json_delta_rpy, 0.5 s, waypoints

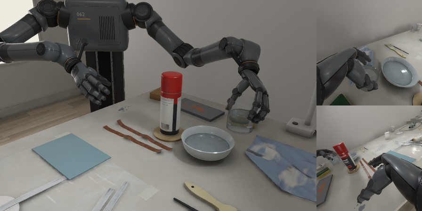R 516 76 113, 0 81 -59, 100 0 1, 96, tips 17 -13 122, 29 102 125, 6 107 124, -18 107 121. L 696 502 103, 28 -50 -82, -87 -49 1, 71, tips 15 -4 124, 28 -91 126, 6 -93 124, -17 -91 121. Camera 1366 190 413, -91 8 -40, 8 100 2

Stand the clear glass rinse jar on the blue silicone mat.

{"right": {"position": {"x": -0.5, "y": -0.2, "z": -0.8}, "rotation": {"roll": 0.1, "pitch": -0.2, "yaw": 0.4}, "thumb": {"thumb_x": 0.1, "thumb_y": -0.6, "thumb_z": -0.6}, "index": {"index_x": 0.0, "index_y": 4.2, "index_z": -1.7}, "middle": {"middle_x": 0.0, "middle_y": 0.5, "middle_z": -0.3}, "ring": {"ring_x": -0.2, "ring_y": -0.9, "ring_z": 0.1}}, "left": {"position": {"x": 16.4, "y": -40.8, "z": 100.0}, "rotation": {"roll": 0.1, "pitch": 0.1, "yaw": 0.1}, "grip": 0.58, "thumb": {"thumb_x": 6.0, "thumb_y": -47.3, "thumb_z": -7.9}, "index": {"index_x": -1.4, "index_y": 22.0, "index_z": 0.9}, "middle": {"middle_x": 0.0, "middle_y": 19.1, "middle_z": -2.3}, "ring": {"ring_x": -0.4, "ring_y": 0.1, "ring_z": 0.0}}}
